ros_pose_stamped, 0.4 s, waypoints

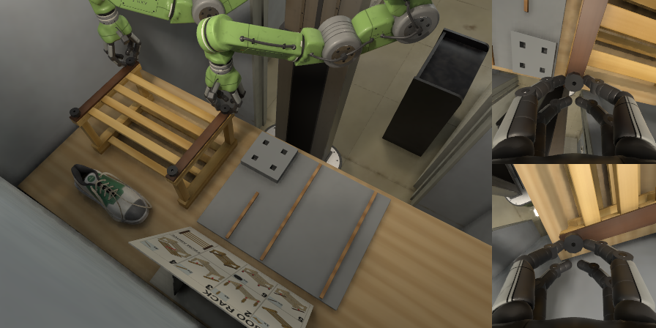R 345 -472 212, 0 0 -100, 96 -28 0, 25, tips 18 -20 147, 18 21 147, -18 12 145, -18 -11 145. L 328 -78 212, 0 0 -100, 25 -97 0, 23, tips 20 20 146, 18 -20 147, -18 -10 144, -18 10 144. Base. Camera 822 372 1024, -38 -31 -87, -57 82 -4
right_pose: {position: {x: 0.3455, y: -0.4716, z: 0.2115}, orientation: {x: -0.801, y: -0.599, z: 0.001, w: 0.002}}
right_gripper: {position: 0.0248}
right_thumb: {thumb_x: 0.0176, thumb_y: -0.0201, thumb_z: 0.1467}
right_index: {index_x: 0.0184, index_y: 0.0207, index_z: 0.1468}
right_middle: {middle_x: -0.0184, middle_y: 0.0122, middle_z: 0.1446}
right_ring: {ring_x: -0.0184, ring_y: -0.0115, ring_z: 0.1445}
left_pose: {position: {x: 0.3277, y: -0.0782, z: 0.2124}, orientation: {x: -0.992, y: -0.124, z: -0.003, w: 0.001}}
left_gripper: {position: 0.0233}
left_thumb: {thumb_x: 0.0195, thumb_y: 0.0195, thumb_z: 0.1463}
left_index: {index_x: 0.0184, index_y: -0.0198, index_z: 0.1465}
left_middle: {middle_x: -0.0184, middle_y: -0.0100, middle_z: 0.1437}
left_ring: {ring_x: -0.0184, ring_y: 0.0100, ring_z: 0.1436}
base: {forward: 0.0000, left: 0.0000, turn_left: 0.000}

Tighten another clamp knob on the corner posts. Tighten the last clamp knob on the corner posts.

right_pose: {position: {x: 0.3407, y: -0.4676, z: 0.2118}, orientation: {x: -0.891, y: -0.453, z: -0.001, w: 0.002}}
right_gripper: {position: 0.0088}
right_thumb: {thumb_x: 0.0186, thumb_y: -0.0128, thumb_z: 0.1446}
right_index: {index_x: 0.0174, index_y: 0.0115, index_z: 0.1441}
right_middle: {middle_x: -0.0184, middle_y: 0.0103, middle_z: 0.1437}
right_ring: {ring_x: -0.0184, ring_y: -0.0095, ring_z: 0.1435}
left_pose: {position: {x: 0.3263, y: -0.0720, z: 0.2122}, orientation: {x: -0.999, y: 0.049, z: -0.004, w: 0.001}}
left_gripper: {position: 0.0086}
left_thumb: {thumb_x: 0.0188, thumb_y: 0.0138, thumb_z: 0.1445}
left_index: {index_x: 0.0194, index_y: -0.0096, index_z: 0.1434}
left_middle: {middle_x: -0.0184, middle_y: -0.0114, middle_z: 0.1439}
left_ring: {ring_x: -0.0184, ring_y: 0.0115, ring_z: 0.1438}
base: {forward: -0.0001, left: 0.0000, turn_left: 0.000}
